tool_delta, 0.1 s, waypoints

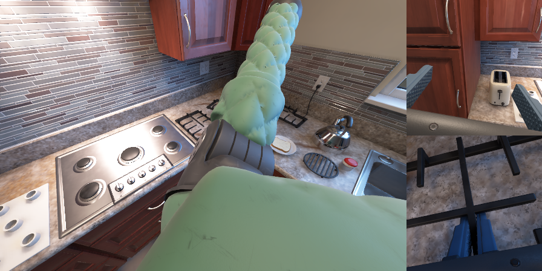R 287 627 951, 40 73 56, 81 0 -58, 8. L -644 124 -503, -77 7 63, 63 26 73, 110. Base. Head -74 44. Camera 703, 0 69 72, 100 0 0

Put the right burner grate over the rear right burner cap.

R507498495499500500492 L501502502 B500501500 E504500
